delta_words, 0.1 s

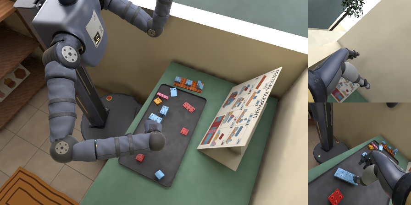R -85 926 398, -22 98 1, 4 -1 100, 27, tips 15 18 124, 15 76 126, 6 43 74, -10 40 66, -21 39 60. L 184 426 715, 16 1 -99, -99 -5 -16, 96, tips 15 12 123, 21 -106 124, 4 -106 125, -13 -107 122, -28 -104 102. Camera 1785, -5 85 53, 100 5 0

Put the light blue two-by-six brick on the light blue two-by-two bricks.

R left 17 down 11 near 19 ccw 1 tipleft 2 open 1t500499500i501501500m500500500r500500500l499500499 L right 0
